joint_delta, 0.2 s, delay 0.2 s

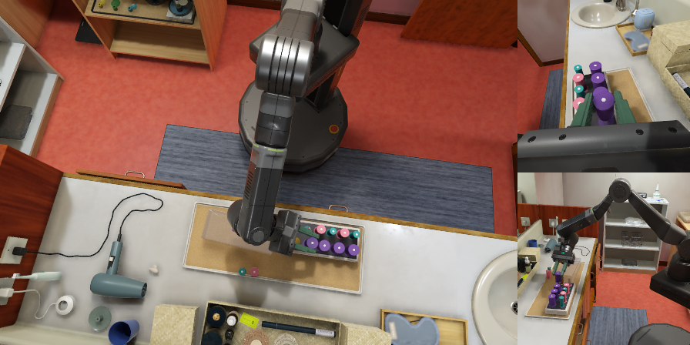R joints -35 64 57 63 72 65, 472 486 134, -44 72 -53, 85 53 1, 31. Torso joints 404. Camera 621 437 1073, -18 -21 -96, -74 67 0

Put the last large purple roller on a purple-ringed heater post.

R501517499505494485496
